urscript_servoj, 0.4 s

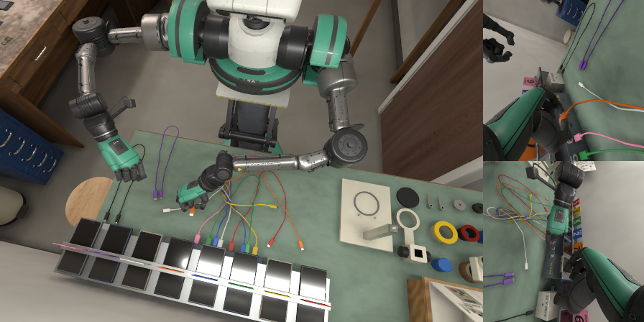R joints 57 83 -42 119 94 -58 -39, 480 -285 236, 34 -16 -93, 42 91 0, 12, tips 17 28 106, 17 66 108, 6 43 74, -10 41 66, -21 39 60. L joints 82 21 -90 97 50 -46 -7, 517 -110 115, 51 5 -86, -9 100 0, 4, tips 17 -33 106, 18 -59 108, 6 -45 62, -10 -43 56, -22 -42 51. Torso joints 264. Base. Camera 672 90 909, -41 -9 -91, -20 98 0
servoj([0.9951, 1.4531, -0.7396, 2.0716, 1.6457, -1.0057, -0.6892]) # right
rq_move(224) # right
set_thumb([0.017, 0.028, 0.106]) # right
set_index([0.017, 0.066, 0.108]) # right
set_middle([0.006, 0.043, 0.074]) # right
set_ring([-0.010, 0.041, 0.066]) # right
set_little([-0.021, 0.039, 0.060]) # right
servoj([1.4390, 0.3653, -1.5756, 1.6939, 0.8736, -0.8027, -0.1233]) # left
rq_move(243) # left
set_thumb([0.017, -0.033, 0.106]) # left
set_index([0.018, -0.059, 0.108]) # left
set_middle([0.006, -0.045, 0.062]) # left
set_ring([-0.010, -0.043, 0.056]) # left
set_little([-0.022, -0.042, 0.051]) # left
set_torso([0.264])
set_base([0.000, 0.000, 0.0000])

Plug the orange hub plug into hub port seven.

servoj([0.9928, 1.4540, -0.7410, 2.0712, 1.6464, -1.0023, -0.6910]) # right
rq_move(223) # right
set_index([0.017, 0.067, 0.107]) # right
set_ring([-0.010, 0.041, 0.065]) # right
servoj([1.3611, 0.2346, -1.6286, 1.3902, 0.8982, -0.6287, -0.2474]) # left
rq_move(255) # left
set_thumb([0.018, -0.044, 0.101]) # left
set_index([0.020, -0.048, 0.102]) # left
set_middle([0.006, -0.045, 0.063]) # left
set_ring([-0.011, -0.042, 0.056]) # left
set_little([-0.021, -0.041, 0.051]) # left
set_base([0.000, 0.000, -0.0003])
